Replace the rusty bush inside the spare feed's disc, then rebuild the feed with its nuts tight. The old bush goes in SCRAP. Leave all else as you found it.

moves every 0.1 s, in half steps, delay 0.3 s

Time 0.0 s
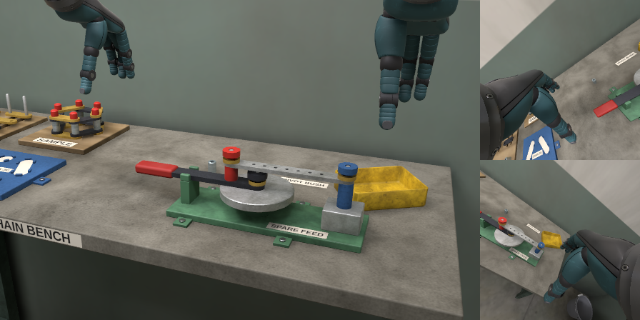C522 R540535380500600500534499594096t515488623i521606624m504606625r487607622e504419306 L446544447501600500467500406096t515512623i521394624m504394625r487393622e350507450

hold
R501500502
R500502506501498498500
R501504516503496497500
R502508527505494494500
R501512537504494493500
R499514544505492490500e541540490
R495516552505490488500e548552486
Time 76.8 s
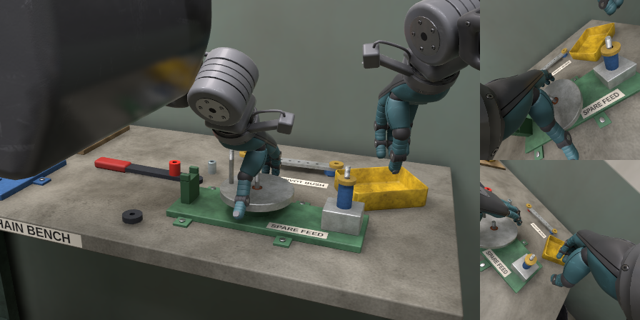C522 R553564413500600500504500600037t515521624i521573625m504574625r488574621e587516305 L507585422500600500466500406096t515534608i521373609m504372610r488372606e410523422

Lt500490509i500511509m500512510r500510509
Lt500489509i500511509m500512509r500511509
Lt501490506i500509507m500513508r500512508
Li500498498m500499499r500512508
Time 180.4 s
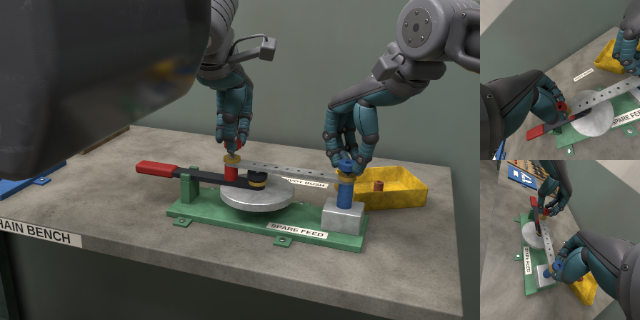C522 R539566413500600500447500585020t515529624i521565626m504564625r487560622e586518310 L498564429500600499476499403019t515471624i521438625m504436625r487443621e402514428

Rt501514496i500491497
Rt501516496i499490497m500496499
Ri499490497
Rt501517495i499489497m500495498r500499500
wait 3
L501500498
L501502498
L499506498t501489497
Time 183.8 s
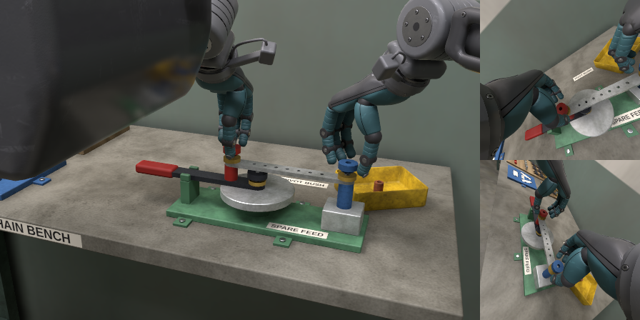C522 R539566413500600501447500585040t515519624i522575626m504574625r487573622e586518310 L498565429500600500476500403040t515482624i521427625m504427625r487428621e402514428

hold
R499500502 L501502502
R491504517 L501504516
R483508528 L498508528
R477508521 L490506530
R476502509 L485502526t499497500
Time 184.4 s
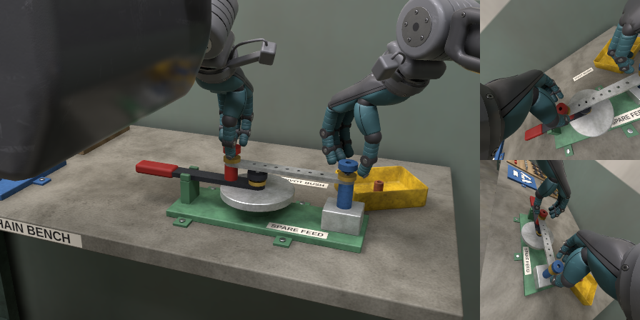C522 R538566414500600500447500585040t515519624i521574626m504574625r487575621e586519311 L498565430500600500476500403040t515480624i521426625m504426625r487425621e402514428

R472500511t501508500 L483502528t497493499
R472500519t503511500 L490502535502498501500t496490499
R479500527t503514499 L498502536t497486499
R491500532t500518499 L512498534t500483499
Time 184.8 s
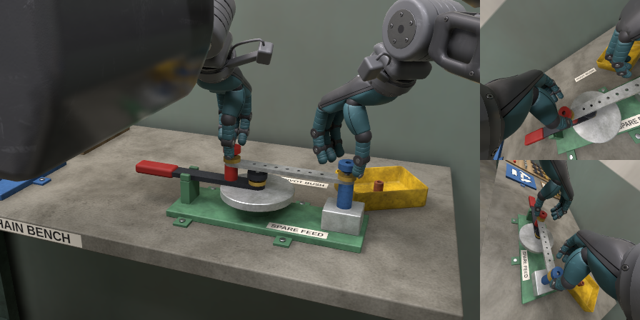C522 R535567417501600500447500585048t513510625i521574626m504574625r487575621e584522315 L497566434500600499476499403049t517490625i521426625m504426625r487425621e400514428

R505498532t496517498 L524496524t504483499e518492503
R516498524 L530496510t506488499
R521500513t497500500 L525500494t504497500
R522502504t498496501 L519500486t501505501
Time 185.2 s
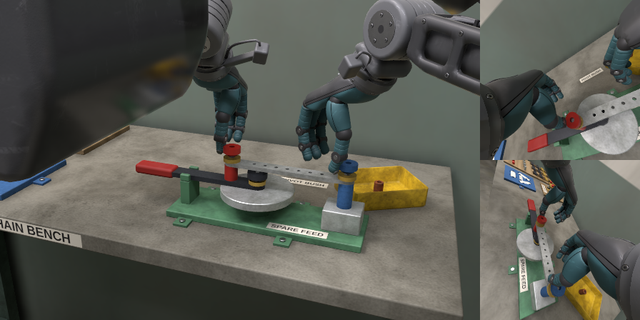C522 R531567420500600500447500585040t520519625i521574626m504574625r487575621e582525319 L496567439499600499476499403043t509483624i521426625m504426625r487425621e399514428

R524500495t499493501 L511500480t500507501
R523502485t500492501 L505500475t500508501
R515502474t500491501 L495504470t500509501
R505504469t501492501 L486504469t499511501
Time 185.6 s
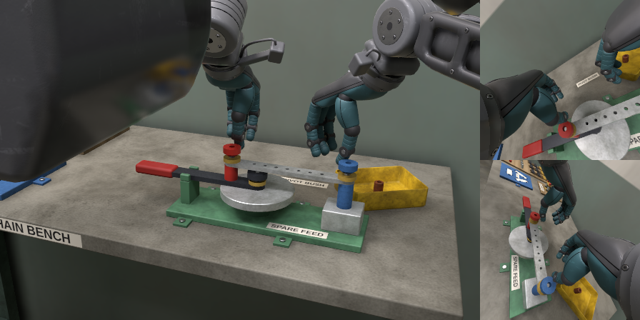C522 R535567424500600500447500584032t515527624i521574626m504574625r487575621e581525321 L501566439499600500477500403033t515474624i521426625m504426625r487425621e404513428

R495504470t502492501 L476506476t497513501
R484504474t504493501 L469508486t493514501
R474502483t505495500 L466506500t490513501
R470502492t507499500 L469504514t488509500
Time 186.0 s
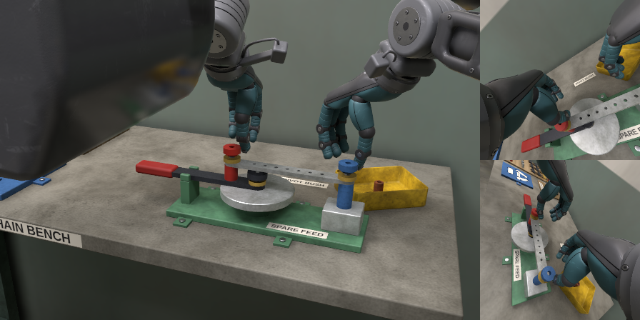C522 R539567420501600501447500585038t511520624i521574626m504574625r487575621e583523317 L501565435500600500477500403033t522474623i521426625m504426625r487425621e405514428

R468500505t507502500 L478502525t488501500e480492504
R473500514t507507500 L490500530t492495500e489488505
R480500525t505511500 L501500531t496491500
R488500529t501515499 L511498528t501490500
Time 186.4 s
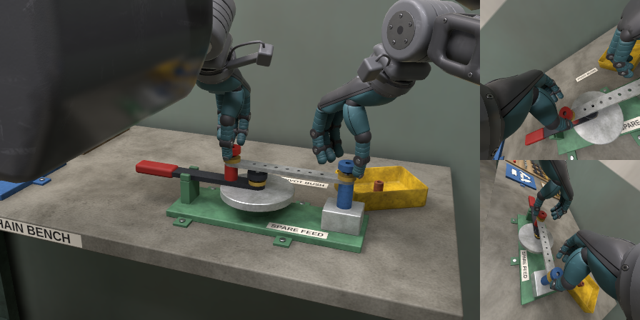C522 R536567417501600500446500584049t512510624i521574626m504574625r487575621e584523315 L497566434500600500477500403051t516491625i521426625m504426625r487425621e401514428

R501498531t497516499 L522498518t504490500
R514496527t494514499 L526498511t506490500
R524498518t492508499 L529498498t508492500
R529500506500500500500t492502500 L524500484t509495500
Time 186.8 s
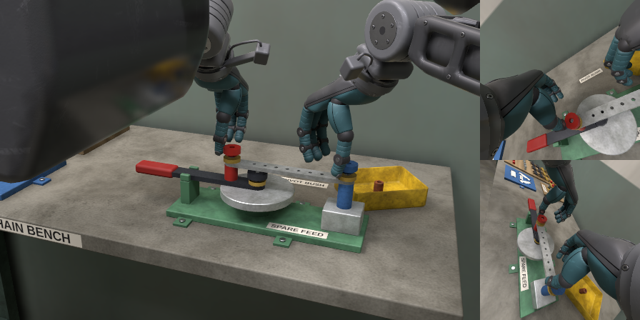C522 R531567421500600500447500585044t523515624i521574626m504574625r487575621e582525319 L496567439499600500477499403046t506487624i521426625m504426625r487425621e400513429

R525500492t495498500 L513502475t507499500
R521502485t496494501 L502502472t505503500
R512502478t498493501 L496502472t502505500
R504504472t500491501 L486504473t500508501
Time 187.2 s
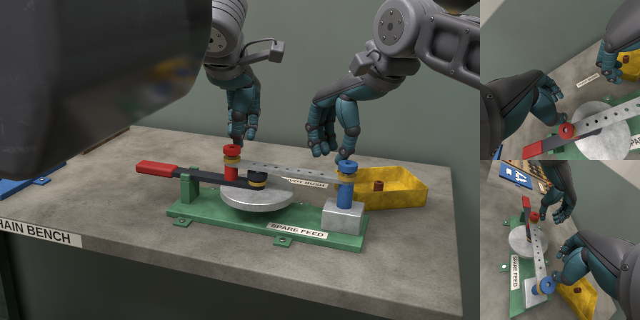C522 R535567424500600500447500585031t515528623i521574626m504574625r487575621e581525321 L501566439500600500476500403033t514474624i521426625m504426625r487425621e404513428

R495502470t502492501 L477506478t498511502
R486502475t505493501 L471506486t495513502
R476502482t506495501 L468506499t491513502e476496503
R470502492t508498501 L470506511t488511501e475492506
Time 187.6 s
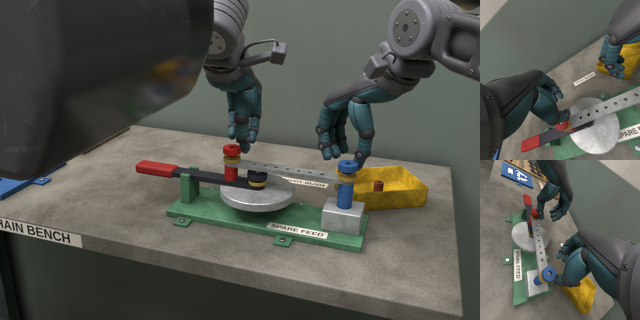C522 R538567421500600501447500585035t510523624i521574626m504574625r487575621e583523317 L502566435500600500477500403031t521472623i521426625m504426625r487425621e404514428

R466502506t508501500 L476504524t487505500e478492504
R470500517t508505500 L486502531t487497499e487492504
R478500525t506510500 L498500536t491492499
R488498531t502514500 L510498533t495488499
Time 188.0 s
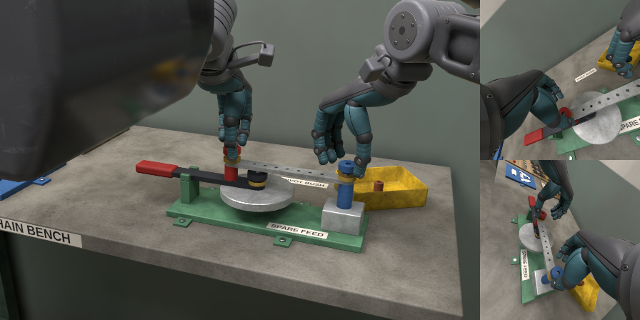C522 R535567417500600500447500585048t512511625i521574626m504574625r487575621e584522315 L497567434500600499476499403050t520491625i521426625m504426625r487425621e401514428

R501496531t498516499 L520496523t501487499
R513496528t495514499 L527496513t505488500
R524498518t492508499 L527498500t507490500
R527500506t492502499 L525498486t508494500
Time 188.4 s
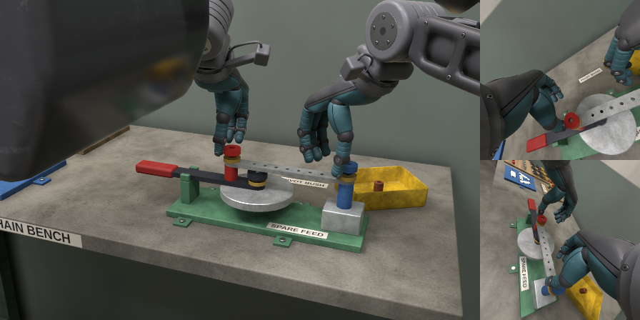C522 R531568421499600500447500585044t524515625i521574626m504574625r487575621e582525319 L497567439499600500476499403047t505488624i521426625m504426625r487425621e400513429

R525502494t494499500 L514502477t507498501
R521502485t496495500 L505502474t506503501
R514502477t498494501 L493502471t504506502
R506502471t500492501 L486502473t502508501
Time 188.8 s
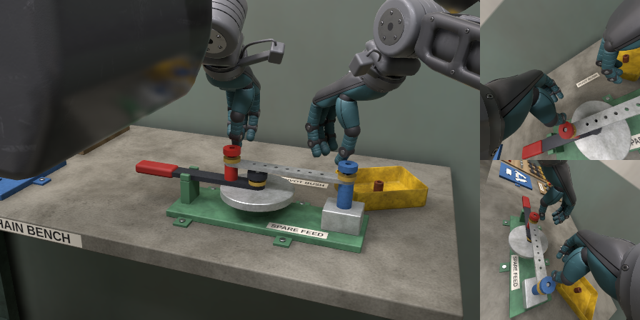C522 R535567424500600500447500585031t516528623i521574626m504574625r487575621e581525321 L501566439500600500476500403032t512473623i521426625m504426625r487425621e404513428

R494504473t501492501 L477506478t499511502
R484502476t504492501 L471506488t495513502
R476502482t506493501 L468506499t491514501
R470502490t508496501 L470506511t488513501
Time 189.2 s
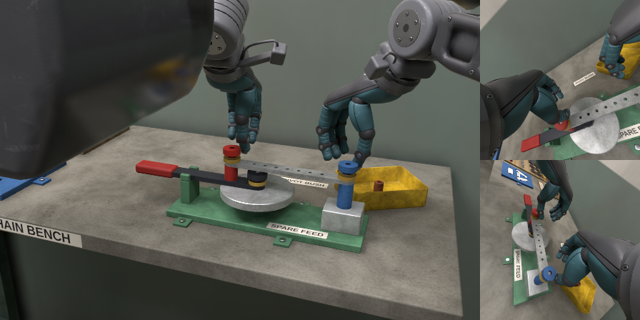C522 R538567421500600501447500585034t510525623i521574626m504574625r487575621e583523317 L501566435500600500477500403030t521471623i521426625m504426625r487425621e404514428

R466502504t509500501 L473506523t487508500
R467500516t508504501 L483502532t486500499e485488507
R479498527t507509500 L498500534t489493499
R489498533t503513500 L510498533t494489499
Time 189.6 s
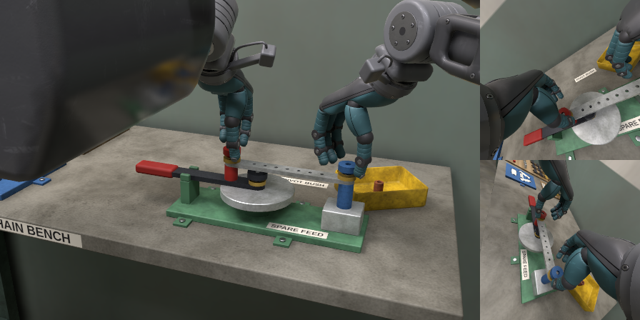C522 R535567417500600500447500585048t511511624i521574626m504574625r487575621e584523315 L497567434500600499477499403050t521491625i521426625m504426625r487425621e401514428

R501498531t498515499 L521496523t499487500
R513498528t495513499 L525496513t504486500
R524498518t492508499 L527496500t508488500
R530500508t491502500 L524498489t510492500
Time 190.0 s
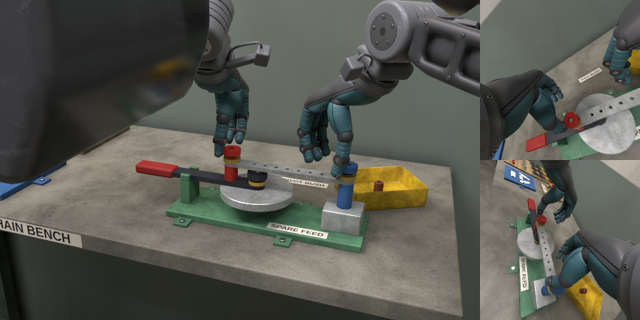C522 R531568421499600500447500585044t524515625i521574626m504574625r487575621e582526319 L497567439499600499476499403049t505490623i521426625m504426625r487425621e400513429

R525500494t494499500 L516502476t510498501
R520502483t495495500 L505504474t507502501
R513500475t498494500 L495502470t505506501
R509502468t500492501 L486504469t503509501
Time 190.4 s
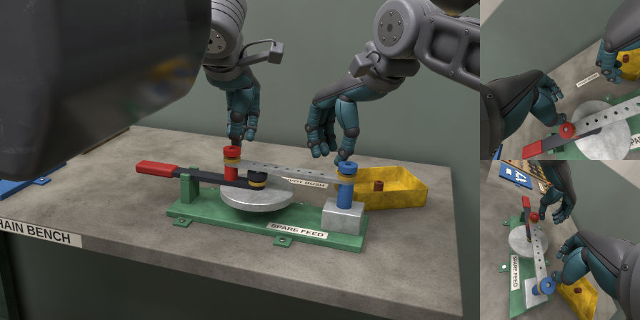C522 R535567424500600500447500585031t516528624i521574626m504574625r487575621e581526321 L501567439500600500476500403033t512473623i521426625m504426625r487425621e404513428

R501504462t502490502 L476504468t499511502
R495504462t504490502 L470506471t496514502
Rt505492501 L474506483t492514502
R493500492t504497500 Lt490510500
